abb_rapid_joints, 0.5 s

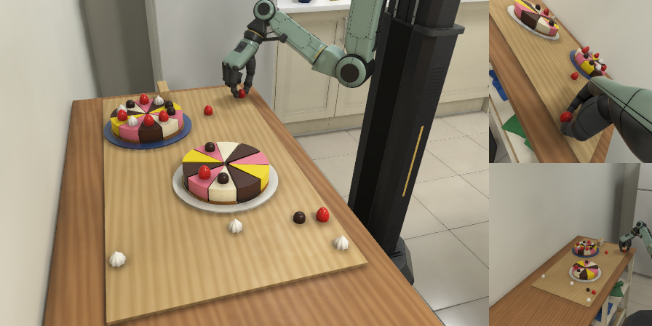R joints 48 -6 123 36 -103 -61, 392 -165 31, 0 0 -100, 90 44 0, 11, tips 20 35 149, 21 78 150, 8 53 89, -14 48 79. Torso joints 692. Base. Camera 753 1066 579, -25 -80 -55, -96 29 1
MoveAbsJ [48.4,-6.1,123.3,36.3,-102.6,-61.4], vmax, fine, tool0;
g_MoveTo 10.9;
Set_thumb [19.6,35.2,149.2];
Set_index [20.9,77.7,150.4];
Set_middle [8.1,52.6,89.1];
Set_ring [-13.6,48.2,79.2];
Set_torso [692.1];
Set_base [0.0,0.0,0.0];

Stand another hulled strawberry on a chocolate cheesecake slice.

g_MoveTo 0.0;
Set_thumb [19.5,41.0,147.9];
Set_index [20.7,71.9,149.0];
Set_middle [8.1,52.8,82.8];
Set_ring [-13.7,49.9,73.8];
